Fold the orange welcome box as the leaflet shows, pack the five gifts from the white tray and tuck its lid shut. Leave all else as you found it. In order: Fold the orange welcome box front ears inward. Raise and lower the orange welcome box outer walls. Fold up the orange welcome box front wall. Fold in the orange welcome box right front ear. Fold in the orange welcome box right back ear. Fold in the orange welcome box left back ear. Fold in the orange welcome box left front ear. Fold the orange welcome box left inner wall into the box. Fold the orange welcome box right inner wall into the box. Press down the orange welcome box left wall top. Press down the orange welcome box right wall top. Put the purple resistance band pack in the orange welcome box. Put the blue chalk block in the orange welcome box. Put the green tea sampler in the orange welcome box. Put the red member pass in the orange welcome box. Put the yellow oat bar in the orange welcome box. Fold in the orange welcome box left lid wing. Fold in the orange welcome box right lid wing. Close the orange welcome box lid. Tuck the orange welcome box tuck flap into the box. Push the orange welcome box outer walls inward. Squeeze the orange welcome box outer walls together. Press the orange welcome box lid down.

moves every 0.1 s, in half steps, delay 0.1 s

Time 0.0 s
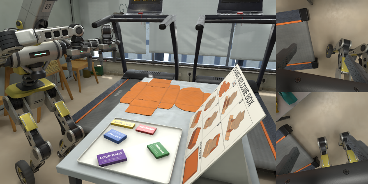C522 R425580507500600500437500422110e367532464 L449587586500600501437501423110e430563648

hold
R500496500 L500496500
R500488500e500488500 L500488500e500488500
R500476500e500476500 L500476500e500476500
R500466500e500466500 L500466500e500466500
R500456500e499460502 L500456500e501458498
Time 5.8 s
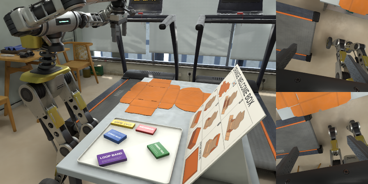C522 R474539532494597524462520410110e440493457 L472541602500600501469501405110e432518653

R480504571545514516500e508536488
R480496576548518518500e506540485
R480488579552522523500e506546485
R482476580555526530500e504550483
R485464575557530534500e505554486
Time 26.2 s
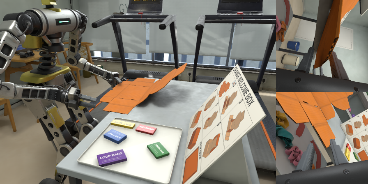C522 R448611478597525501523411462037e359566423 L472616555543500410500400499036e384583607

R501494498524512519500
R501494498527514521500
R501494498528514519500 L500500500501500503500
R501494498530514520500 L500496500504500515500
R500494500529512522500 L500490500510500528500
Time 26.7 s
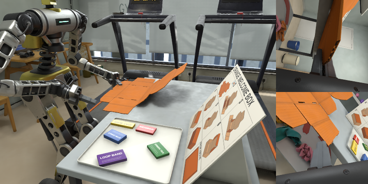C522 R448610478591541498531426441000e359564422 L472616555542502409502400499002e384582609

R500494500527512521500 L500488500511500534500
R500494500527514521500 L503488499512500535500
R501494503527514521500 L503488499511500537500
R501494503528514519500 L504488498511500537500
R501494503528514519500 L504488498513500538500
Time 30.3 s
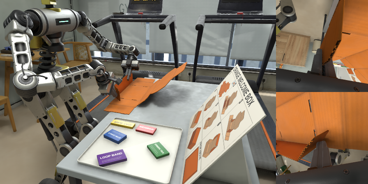C522 R474609498527583548481554418000e400567431 L482605551481569430595496470003e434564633

R540498559495502514500
R521498568491502516500
R495500571491502516500
R475502565493500514500
R478500539496500509500
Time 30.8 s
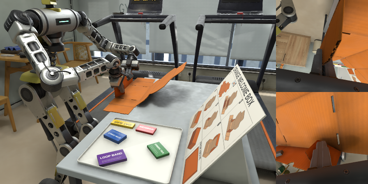C522 R477609515514589542473545415000e414568445 L482605552480569430595496469003e435564633

R494492508
R510470475
R521448451
R520436439
R516440431501500498500
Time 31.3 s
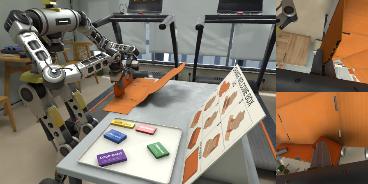C522 R479599508513590542472544415000e416564441 L481605551480569430595496469003e435564633

R521470423507500493500
R532506415512500489500
R536534416515498489500
R540544421516498487500
R540548423516500484500
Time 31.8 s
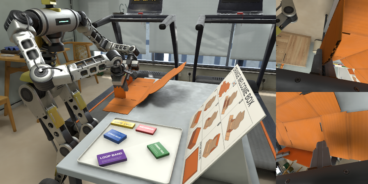C522 R488600486521583552478556420000e409563433 L481605551480569430595496469003e435564632

R545550427515500486500
R560552444510500490500
R572550472505500493500
R563532511
R539510542496500499500
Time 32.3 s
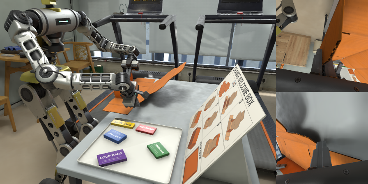C522 R503613476527576559483564425000e417563440 L482605551480569430595496469003e435564633

R508480549488502499500
R479460556484502499500e486498481
R469456563481500499500e489496480
R475462568480500501500
R490468564477504501500
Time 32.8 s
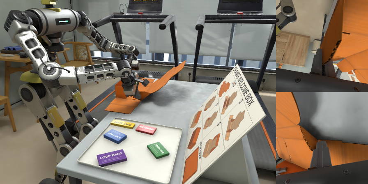C522 R500604488529584546482551416000e417561439 L482605552481569430595496470003e434564633

R503478567476504500500
R516494565473504501500
R530510559469506503500
R540526547469506503500
R543536532472506502500
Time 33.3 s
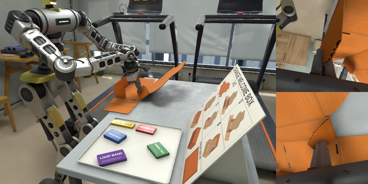C522 R506605504529594520477527407000e430557454 L482605551480569430595496469003e435564633

R526524515483504500500
R503502502
R480474486498500499500
R463456477497498501500
R457446471497488501500
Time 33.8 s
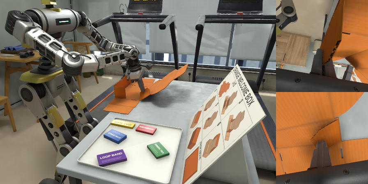C522 R505602504529595511475519405000e431555455 L482605551480569430595496469002e435564633

R458446466494478501500e488482443
R466450465492472502500
R471458468491472503500
R485474480493482503500
R496492492499492502500
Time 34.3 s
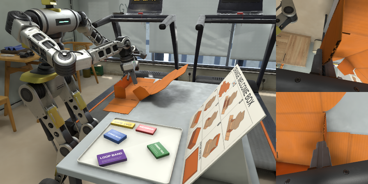C522 R497590496526596511496512401000e429551444 L482605551480569430595496469002e435564633

hold
hold
hold
R500500500494486501524
R503500499490470500500
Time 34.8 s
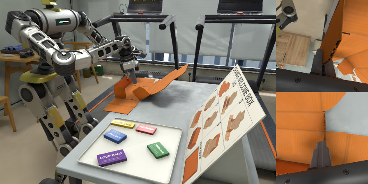C522 R497590496524596511501511401013e429550444 L482605551480569430595496469002e435564633

R506498499489464502500
R506500499489464502500
R506500499487464501500
R507500497487464501500
R507500497489464502500
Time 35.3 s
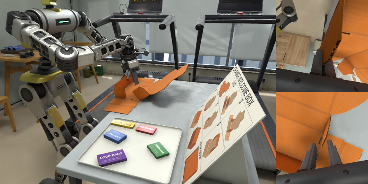C522 R498590495520598508534500406024e432546445 L482605551480569430595496469002e435564633

R506500499489464502500
R506500499489464502500
R506498499490464500500
R507500497490464500500
R507500497489466502500
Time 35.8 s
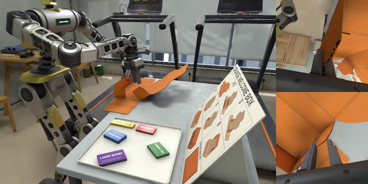C522 R500590495517598504564492424024e435543447 L482605551480569430595496469002e435564633

R506500499487466501500
R506502499487464501500
R507502497489464502500
R507502497489464502500
R507506497490464500500
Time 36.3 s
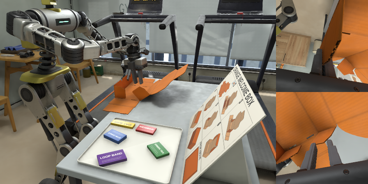C522 R502591494515599498586486451024e437540450 L482605551480569430595496469002e435564633

R507512497490466500500
R504522498492476502500e504494508
R500528500494486501500
R487522505
R469514510500498500500
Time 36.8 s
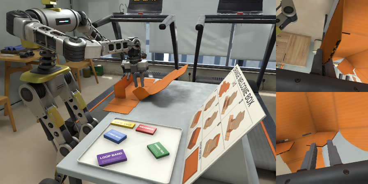C522 R502596494515599495594484470024e438540451 L482605551480569430595496469003e435564633

R458508515502498504500
R454512517502500508500
R454516517503502509500
R455520516503500509500
R462524513503500509500
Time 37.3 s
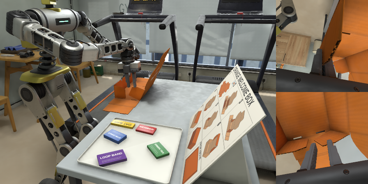C522 R490597499511599497595489470024e435543448 L481605551480569430595496469002e435564633

R470528511502502508500
R482534505501502506500
R496536499
R497534498
hold
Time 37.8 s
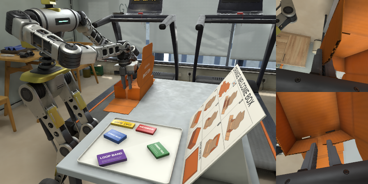C522 R486600500508600498595491470022e434545448 L481605551480569430595496470003e435564632

hold
hold
L500500500499502502514
L500500500499502502509
hold
hold
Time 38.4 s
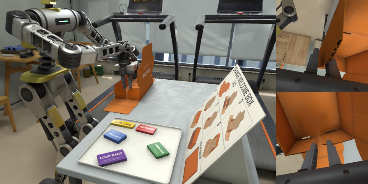C522 R486600500509600498595491470022e434545448 L481605551480568430595496469011e435564632

L509486516
L517458543
L522446556499504497500
L524452553498510489500
L526468537495514482500
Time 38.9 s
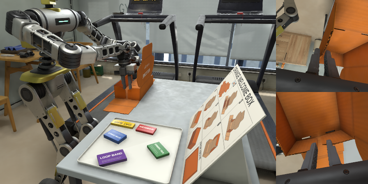C522 R486600500509600498595491470022e434545448 L484596560480568430594494467011e435557638

L524484521494518477500
L524494511496522473500
L522498507498522472500
L523500506496522471500
L523498506493522471500
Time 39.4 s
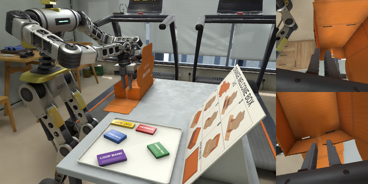C522 R486600500509600498595491470022e434545448 L490592566484570431582471451011e436556638

L522498507495522472500
L522500507495522472500
L523500506496522471500
L524500507496522471500
L524502507495522472500
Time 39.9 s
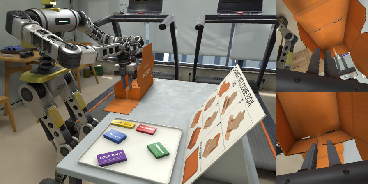C522 R486600500509600498595491470022e434545448 L495592568488571430559448438011e437557637

L525502505495522472500
L527504506496522473500
L527506506496522473500
L528508505496522471500
L530510506496522471500
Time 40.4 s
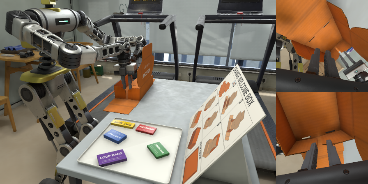C522 R486600500509600498595491470022e434545448 L502592570492570429528433431011e439558634

L533512505495522472500
L534516504495522472500
L535520505496522471500
L537522506496522471500
L538524504495522472500
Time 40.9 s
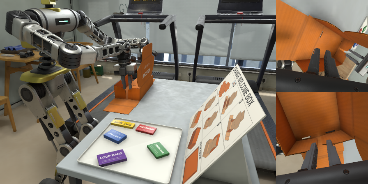C522 R486600500509600498595491470022e434545448 L510596572496568427494427432011e444561629

L538524504495522472500
L538524504496522471500
L539524503496522471500
L530520501497518479500
L514510500500508490500
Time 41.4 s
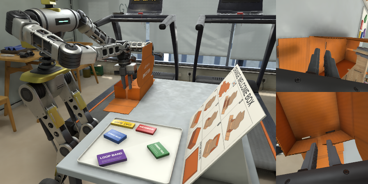C522 R486600500509600498595491470022e434545448 L520601573498565424461430440011e450562622

hold
hold
hold
L503502499500500500500
L508506498
L536526486
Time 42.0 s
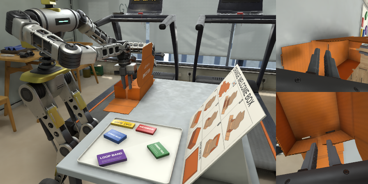C522 R486600500509600498595491470022e434545448 L521602573499565424458431441011e451562622

L558542469
L538536451
L504522445504498498500
L473512465511494491500
L453504487519492486500
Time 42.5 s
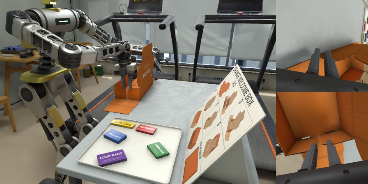C522 R486600500509600498595491470022e434545448 L527609563500567425457433440011e454564614

L445500496521490483500
L442500492522490481500
L443502480522488481500
L447502468522488481500
L457502456524488483500
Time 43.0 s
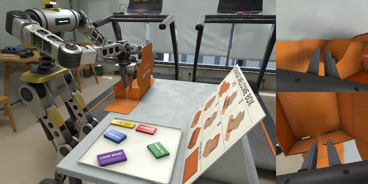C522 R486600500509600498595491470022e434545448 L512609560520579442455455423011e438566628

L471500451524488483500
L486500447523486484500
L500502444523486484500
L518502442524484483500
L531502444521484483500
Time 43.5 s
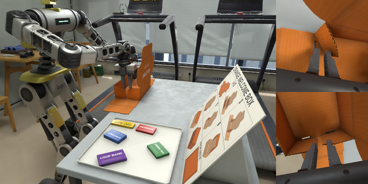C522 R486600500509600498595491470022e434545448 L506609546540585465461482410011e440573617

L528500463515490489500
L512498489
L495478518
L482454544
L483440561
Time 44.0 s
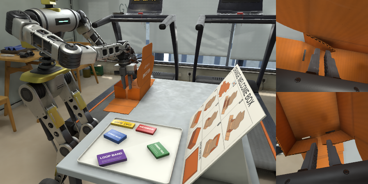C522 R486600500509600498595491470022e434545448 L509605543548584476466493406011e442573615

L488438567498500503500
L489460570491504513500
L486488570485510521500
L483510564480512525500
L483520554479512527500
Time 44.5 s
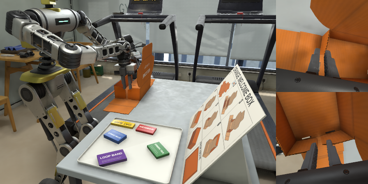C522 R486600500509600498595491470022e434545448 L504594561538587467463481409011e436562633

L483524549479510527500
L483524549481510528500
L482524551480512530500
L481524550479512527500
L464532546483510522500
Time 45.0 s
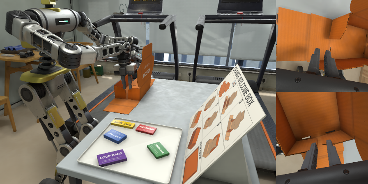C522 R486600501509600498595491470022e434545448 L498600575511584447462454420011e430556641

L446542540488506518500
L442542511492504512500
L451532476
L484518455502500504500
L523506448505500506500
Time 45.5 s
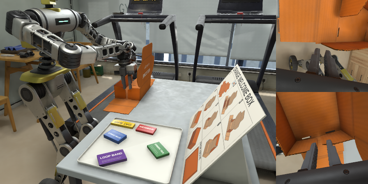C522 R486600501509600498595491470022e434545448 L485609578499580439464443426011e423558642

L549500446509500508500
L551500443510500510500
L542498439510498510500
L526500433510498507500
L503500429512498508500
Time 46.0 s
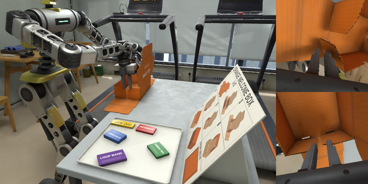C522 R487600500509600498595491470022e434545448 L496608562493584446469447421011e440564628

L480502433514498507500
L458502445514500507500
L443504459513500509500
L458502476510500507500
L487498494
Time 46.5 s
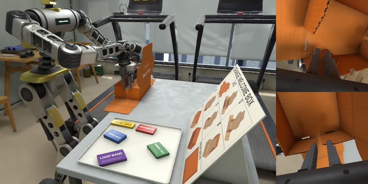C522 R486600500509600498595491470022e434545448 L486609548487590458473456415011e443568622

L519478511
L542456524
L550440537
L548436547
L535450565500498500500
